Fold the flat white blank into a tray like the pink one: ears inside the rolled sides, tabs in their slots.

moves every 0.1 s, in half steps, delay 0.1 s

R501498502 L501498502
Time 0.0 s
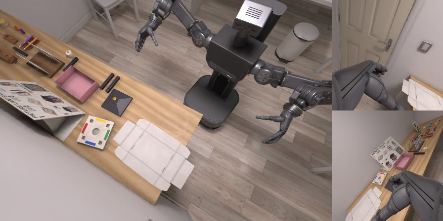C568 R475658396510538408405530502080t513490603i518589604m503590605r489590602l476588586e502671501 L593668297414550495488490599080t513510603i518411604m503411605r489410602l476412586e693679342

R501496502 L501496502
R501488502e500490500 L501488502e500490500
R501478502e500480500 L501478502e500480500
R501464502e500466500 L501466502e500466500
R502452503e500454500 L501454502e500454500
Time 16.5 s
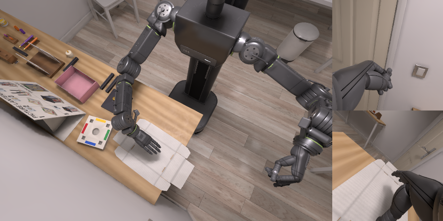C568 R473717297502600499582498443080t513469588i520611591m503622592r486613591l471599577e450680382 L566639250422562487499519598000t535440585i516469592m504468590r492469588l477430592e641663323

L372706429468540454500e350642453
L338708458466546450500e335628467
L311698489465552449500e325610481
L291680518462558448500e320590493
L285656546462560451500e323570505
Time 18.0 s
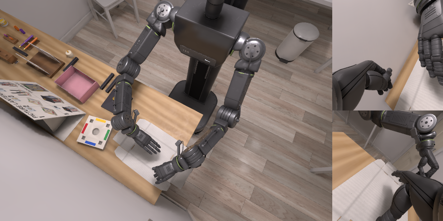C568 R473717297502600499582498443080t513469588i520611591m503622592r486613591l471599577e450680382 L488706259469594486585534540000t535440585i516469592m504468590r492469588l477430592e572697322

R498528501e501498497
R494558499e507504496
R493582497e516512495
R493586497
R497572499
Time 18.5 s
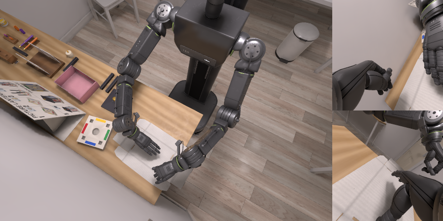C568 R472728296502600499582498443080t513469588i520611591m503622592r486613591l471599577e452682381 L488706259469594486585534540000t535440585i516469592m504468590r492469588l477430592e572697322

R497554502
R499536503 L502498503
R499524503
R501514502
Ri500499501m501500501
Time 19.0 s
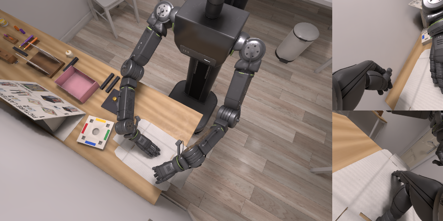C568 R471735296502600499582498443080t513468588i520611591m503623591r486613591l471599577e455684381 L488706259469594485585534540000t535440585i516469592m504468590r492469588l477430592e572697322

Ri500497503m501499502r501499500
Ri500494505m502498503r501500499
Rr501500498
Rm501497504r500499500
Rm500496503 B496500500
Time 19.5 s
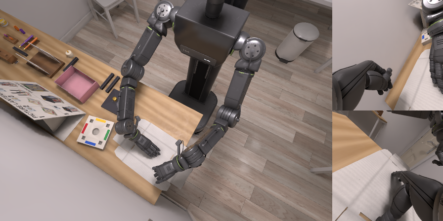C568 R471735296502600498582497443080t514468588i521610592m504623592r487613589l471599577e455684380 L488706259469594486585534540000t535440585i516469592m504468590r492469588l477430592e572697322

B486500500
B471500500
Ri502500500m502499500 B457500500
Ri504500499m504499500 B447500500
Ri506501499m505498501 B442500500
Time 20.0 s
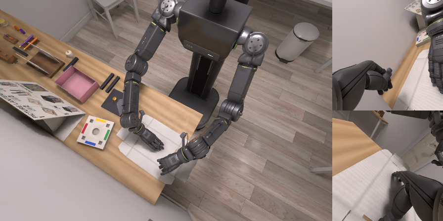C568 R480735309502600499582498443080t509469588i520611591m503623591r487612590l471599577e463684395 L497706273469594486585534540000t535440585i516469592m504468590r492469588l477430592e581697336

Ri506499500m505497502r500500501 B441500500
Ri504498501m503496503 B444500500
Ri500496503m501495505r499499502 B452500500
B464500500
B479500500
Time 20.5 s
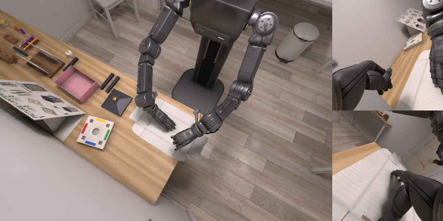C568 R494735333501600498582498443080t510469588i523611591m505622592r487612591l471599577e477684417 L511705297469594485585534540000t535440585i516469592m504468590r492469588l477430592e594697359

hold
hold
hold
Ri495500500m496500500r500500499
Ri490499501m491500500r499500498
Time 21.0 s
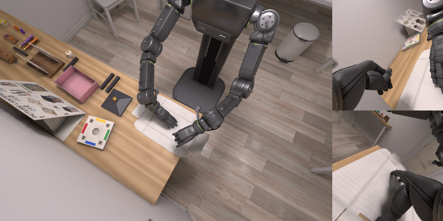C568 R495735334502600499582498443080t513468588i524611591m507623592r487612591l471599577e478684419 L511706298469594486585534540000t535440585i516469592m504468590r492469588l477430592e595697361

Ri487496503m488499500
Ri489493505m489497501r499500499
R499510503i495493505m493496503r500500501
Ri501493505m501495504
hold
hold
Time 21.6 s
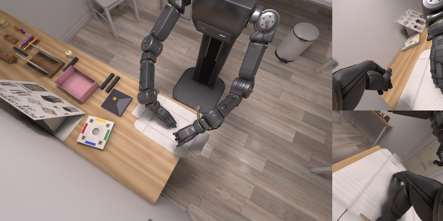C568 R495735335502600498583498444080t513468588i515610592m497622591r486613590l471599577e478684419 L512706298469594486585534540000t535440585i516469592m504468590r492469588l477430592e595697361

hold
R501504502500500500500 L496502512504488500500e504504502
R500508504 L493504523506474498500e507510507
R504508514 L487510532511462498500e505514511
R508508531500498500500 L485516536512456497500e499512513
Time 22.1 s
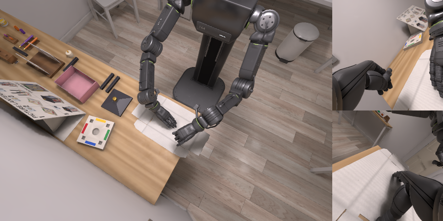C568 R495735335502600498583498444080t513468588i516610592m498621592r487612590l471599577e478684420 L511707300471595485580532551000t535440585i516469592m504468590r492469588l477430592e596698362

R512510545 L483522532512458497500e493508511
R514510555i508501499m509501500 L481528531512462497500e490504506
R514508560502498499500i514501499m515502500 L481534526511468495500e488498503
R515508561502496499500i514501499m516501500 L482538523513474494500e486492497
R515508561i513499500m514498501 L481542519512480493500e487488491
